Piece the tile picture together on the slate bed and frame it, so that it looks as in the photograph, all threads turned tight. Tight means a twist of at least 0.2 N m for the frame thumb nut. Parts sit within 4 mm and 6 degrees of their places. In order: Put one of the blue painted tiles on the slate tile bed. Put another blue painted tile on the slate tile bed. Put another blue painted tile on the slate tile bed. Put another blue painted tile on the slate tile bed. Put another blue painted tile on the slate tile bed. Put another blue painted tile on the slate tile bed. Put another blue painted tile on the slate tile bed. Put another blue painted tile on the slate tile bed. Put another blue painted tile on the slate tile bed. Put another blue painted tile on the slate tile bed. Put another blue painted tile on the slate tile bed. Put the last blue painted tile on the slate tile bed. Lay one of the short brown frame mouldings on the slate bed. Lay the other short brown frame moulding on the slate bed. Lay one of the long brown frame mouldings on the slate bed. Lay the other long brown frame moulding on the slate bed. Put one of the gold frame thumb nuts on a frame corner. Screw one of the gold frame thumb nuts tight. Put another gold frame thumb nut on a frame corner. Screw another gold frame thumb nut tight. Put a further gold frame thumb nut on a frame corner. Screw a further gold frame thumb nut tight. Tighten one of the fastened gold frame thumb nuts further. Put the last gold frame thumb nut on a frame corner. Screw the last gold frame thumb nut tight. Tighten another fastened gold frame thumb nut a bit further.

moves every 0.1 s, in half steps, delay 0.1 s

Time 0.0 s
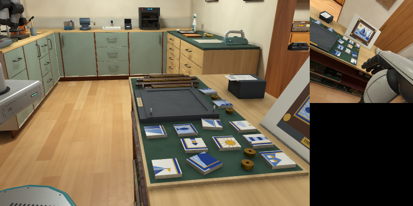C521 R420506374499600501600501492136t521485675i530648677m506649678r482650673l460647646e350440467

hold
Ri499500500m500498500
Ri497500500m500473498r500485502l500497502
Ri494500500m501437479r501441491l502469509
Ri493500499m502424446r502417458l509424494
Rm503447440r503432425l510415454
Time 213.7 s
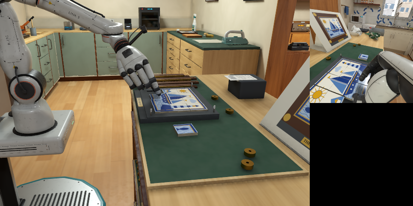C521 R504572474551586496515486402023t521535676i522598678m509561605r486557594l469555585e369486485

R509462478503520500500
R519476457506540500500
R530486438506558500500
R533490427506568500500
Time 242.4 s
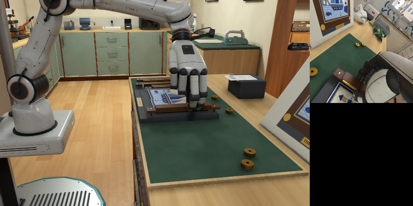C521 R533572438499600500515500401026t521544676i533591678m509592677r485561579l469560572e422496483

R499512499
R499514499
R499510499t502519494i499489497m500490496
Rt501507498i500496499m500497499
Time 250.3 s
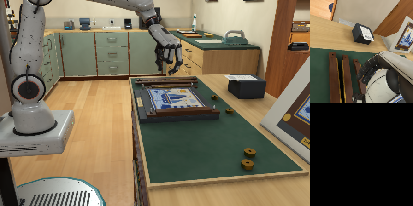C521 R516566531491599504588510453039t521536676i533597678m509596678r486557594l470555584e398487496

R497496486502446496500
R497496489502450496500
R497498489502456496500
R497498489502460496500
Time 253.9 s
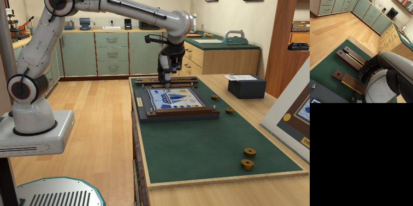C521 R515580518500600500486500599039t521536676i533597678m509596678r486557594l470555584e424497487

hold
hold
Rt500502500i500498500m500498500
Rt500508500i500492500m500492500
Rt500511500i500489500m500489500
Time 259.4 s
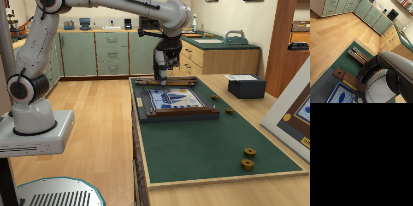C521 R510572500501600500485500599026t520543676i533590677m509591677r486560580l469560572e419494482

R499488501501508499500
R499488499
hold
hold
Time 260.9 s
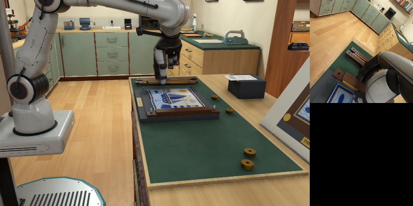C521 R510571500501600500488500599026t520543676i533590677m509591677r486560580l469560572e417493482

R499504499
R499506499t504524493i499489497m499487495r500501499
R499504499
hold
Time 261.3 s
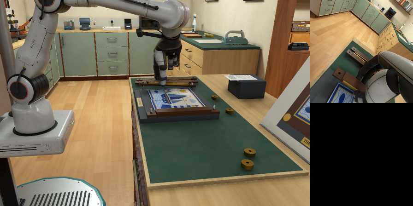C521 R510572500501600500488500599026t520543676i534590677m509591678r486561579l469560572e417494482

hold
R497488500
R497478500
R497480500500502500500
R499490499
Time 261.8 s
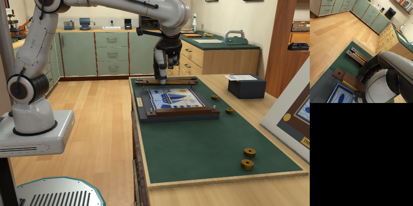C521 R510570500501600500488500599026t521543676i534590677m509591678r486561579l469560572e417493482

R499500499500502500500
R499504499
R499502501
R497500503
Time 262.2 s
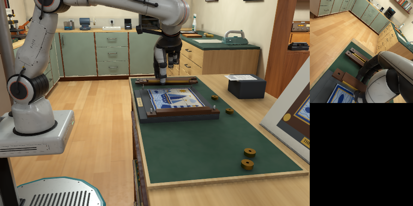C521 R510570500501600500489500599026t520543676i534590677m509591678r486561579l469560572e417493482

R499500501t505524492m499486494
hold
R500500497
R500500494
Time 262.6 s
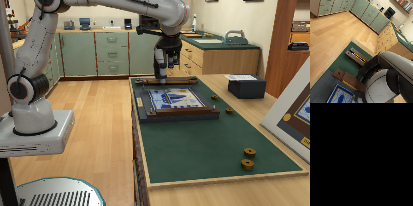C521 R510570501501600500489500599026t521543676i534590677m509591677r486561579l469560572e417493482

R499500493
R496500496
hold
R496500501
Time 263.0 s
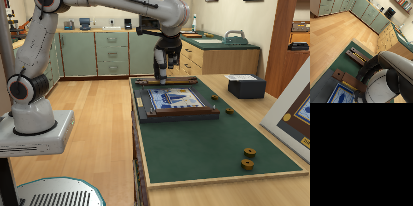C521 R510570500501600500489500599026t520543676i534590677m509591677r486561579l469560572e417493482

R497500503
R498498504
R501498501
R501500499
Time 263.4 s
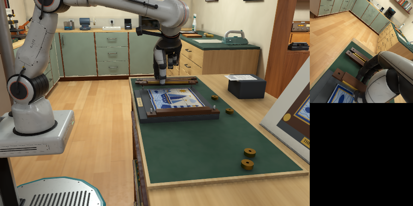C521 R510571501501600500489500599026t521543676i534590677m509591677r486561579l469560572e417493482

R499504496
R497508497
hold
hold
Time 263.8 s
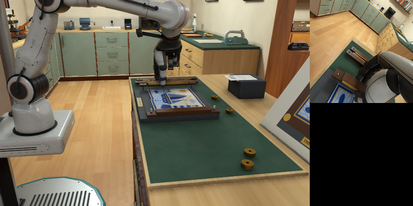C521 R510572500501600500489500599026t521543676i534590677m509591677r486561579l469560572e417494482

hold
R499506499
R499514499
R499516499
R497512500t504518495i498491498m499490497
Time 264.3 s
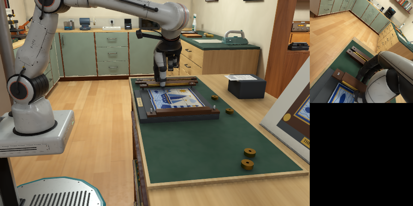C521 R510574500501600500489500599026t521543676i534590677m509591677r486561579l469560572e418494482

Rt501506499i499497499m500496499
Rt500499500i500501500m500501500
Rt500499500
Rt500498500i500501500m500501500
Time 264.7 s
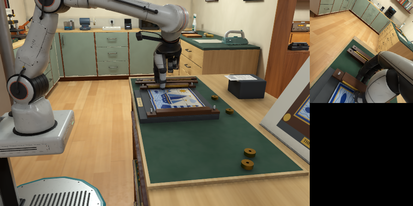C521 R510575501501600500489500599028t521543676i534592678m509592678r486561579l469560572e418494482

Rt500497500i500502499m500501499
Rt500496500i500503499m500502499
R499502499t501495500m500502499
Rt501495501i500501501
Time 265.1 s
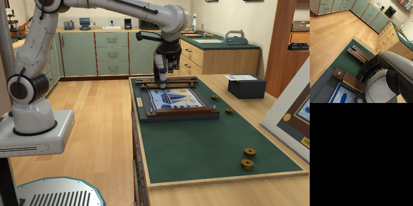C521 R510575500501600500489500599032t520542675i534595677m509595677r486561579l469560572e418494482

R499498499t501495501m500500501
R499494499t500495501i500499500m500499500
Rt500496501m500499500r501500500l499500500
Rt500499501r501499502l499499502
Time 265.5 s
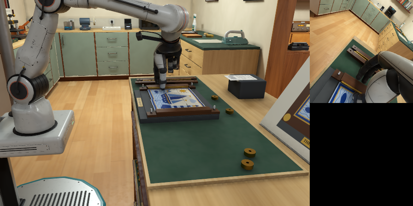C521 R510575500501600500489500599037t521537676i534595678m509596677r486561579l469560572e418494482

Ri500501500m500501500r500498506l500498505
Rm500501501r499498505l502497508
R497496500i500501501r499498509l501499504
R497490500l502497505
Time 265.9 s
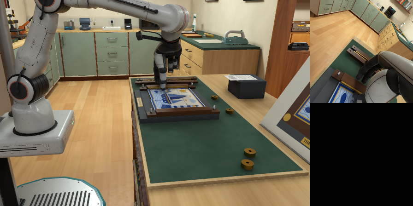C521 R510575500501600500490500599038t521536677i534595677m509596677r486559584l469557577e418494482

R497482500i500501500r500499507l501498504
R497468500r500500503
R500458506r500500502l500500502
R505464531503500500500r500500501l500501502
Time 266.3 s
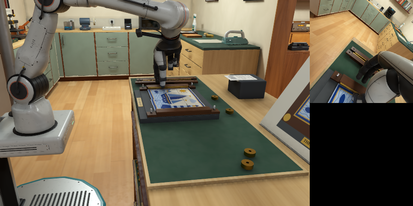C521 R510570501501600500490500599039t521536677i534597678m509596678r486557593l470555583e417493482

R508474564506498500500
R512482591507498502500
R513488606510498502500
R516496615513498502500
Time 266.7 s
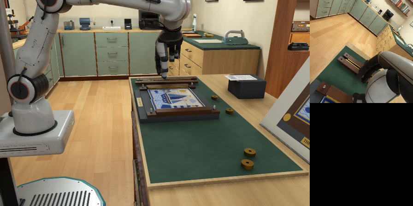C521 R512565513500600503489497599039t521536677i534597678m509596678r486557593l469556584e418494485

R517502614511498500500
R515512605511500500500
R512520594511500500500
R508522569510500499500
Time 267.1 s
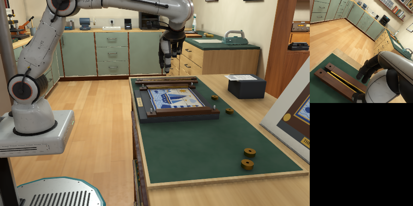C521 R516566540497599511488489599039t521536677i534597678m509596678r486557594l469556585e426498492

R506518547
R502510523506500497500
hold
hold
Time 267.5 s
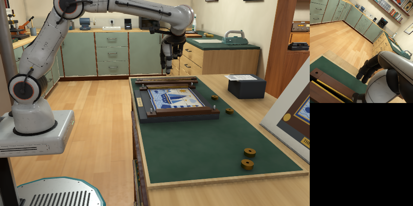C521 R518570549497599514487486598039t521536677i534597678m509596678r486557594l469556585e427499494

hold
hold
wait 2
R500498497
hold
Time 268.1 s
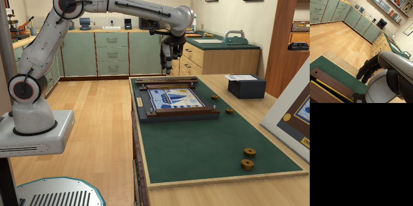C521 R518570549498599515487485598039t521536677i534597678m509596678r486557594l469556585e427499494

hold
hold
R496514501
R493530501500498500500
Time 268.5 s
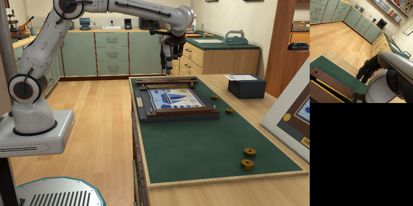C521 R518570549498599515487485598039t521536677i534597678m509596678r486557593l469556585e427499494

R494534500
R499524499
R499518499
R497510500
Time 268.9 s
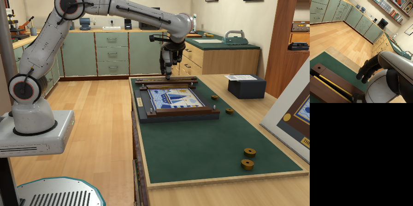C521 R517577549497599515486485598039t521536677i534597678m509596678r486557594l469556585e428500494

R497504503
R497504508
R495504515
R495504521
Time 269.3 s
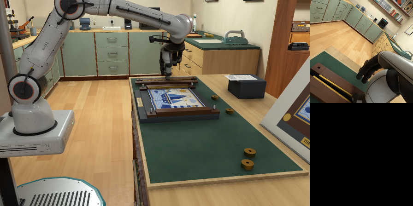C521 R517577550498599514486486598041t521534677i534597678m509596678r486557594l469556585e428500494

R494504525t501503500
R495506524t501505499
R494506514
Rt501503500
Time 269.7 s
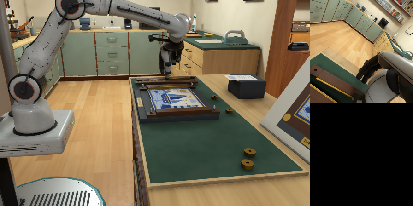C521 R517577555498599514486486598040t521535677i534597678m509596678r486557594l469556585e428500496

Rt501504500
R499504501
hold
R499496499
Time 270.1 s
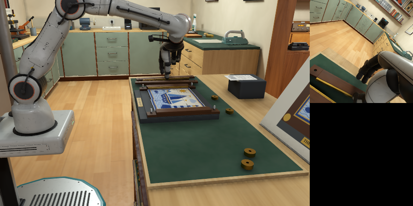C521 R517577555498599514486486598038t521537677i534597678m509596678r486557594l469556585e428500496

R497486497
R497472497
R499460496499500499500t500499500
R497464491492500497500t500498500
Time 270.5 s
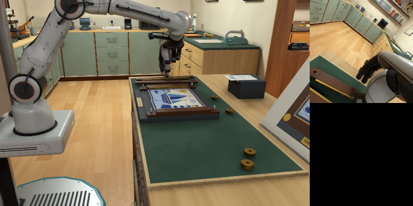C521 R517572555498599514486486598037t522538677i534597678m509596678r486557594l469556585e427499496

R495476489483500497500
R493490490482500498500
R495498491484500498500
R497500494490500498500
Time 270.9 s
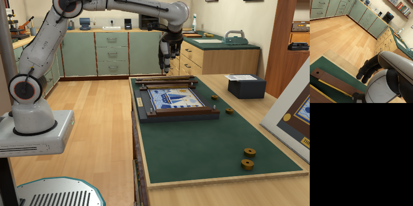C521 R516570552500600502486498599039t522537677i534597678m509596678r486557594l469556585e425498497

hold
hold
hold
R496516498500492500500
R494534497500484500500
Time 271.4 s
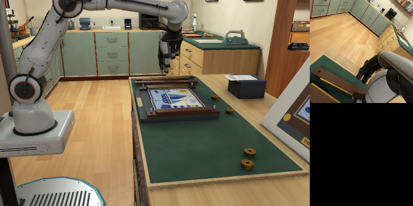C521 R516570552500600500486500599039t522537677i534597678m509596678r486557594l469556585e425498497

R494544497500488500500
R497540497500494500500
R497530497
R499518499
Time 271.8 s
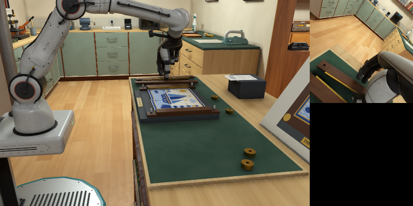C521 R515578551500600500478500598039t522537677i534597678m509596678r486557594l469556585e428500498

R499506499
R499500499500500500500
hold
Rt500505500i500495500m500494500
Rt500511500i500490500m500488500
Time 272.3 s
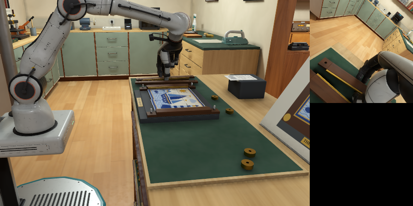C521 R515581551500600500478500597039t522537677i534597678m509596678r486557594l469556585e428500498

Rt500511500i500489500m500493500
Rt500503499i499500500m500498499
Rt501514495i499497498m499494496r500500497l501500497
Rt502524491i498492496m499489494r500500496l501501496
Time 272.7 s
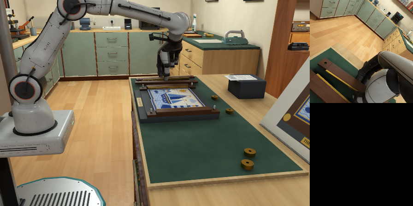C521 R515581551500600500478500597029t522541677i534591678m509591679r486557593l469556584e428500498

R499496499t502526491i498489496m499487494r500500496
R499490499t502526491i498487496m500486494r500500496l501501496
R499476499t502526492r500500496
R497462497r500501496l501501497
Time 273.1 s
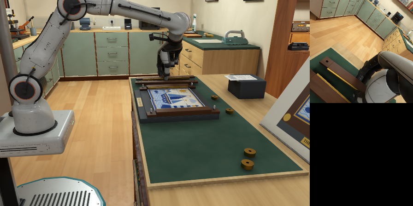C521 R515580551500600500478500597026t522544676i533591677m509591678r486557588l470557579e428500498

R496448498r500501496l500501497
R499440499
R499448499r499501496l500501497
R499476499
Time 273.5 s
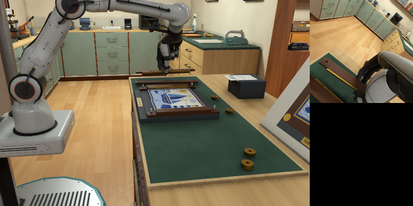C521 R515571551500600500478500597026t522543676i533591677m509590678r486558584l470558576e427499498

Rt501526492r499501497l500501497
hold
Rr500502498
R502494487500506500500
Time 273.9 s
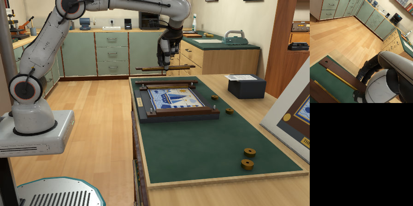C521 R515568551500600500478500597026t522543676i533591677m509590678r486559580l469559573e427499498

R511490468500518500500
R523486440500534500500
R532484414501550499500
R539484396501562499500
